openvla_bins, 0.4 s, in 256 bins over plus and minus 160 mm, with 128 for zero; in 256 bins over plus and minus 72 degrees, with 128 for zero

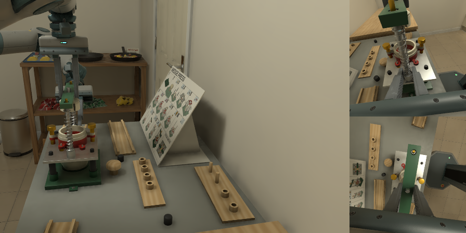R -318 -70 917, -3 94 34, -97 5 -24, 32. L -346 32 1052, 18 81 -56, -97 5 -23, 24. Base. Camera 1326, 4 -94 -35

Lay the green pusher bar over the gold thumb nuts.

128 132 130 128 128 128 42 128 128 128 128 128 128 28 128 128 128
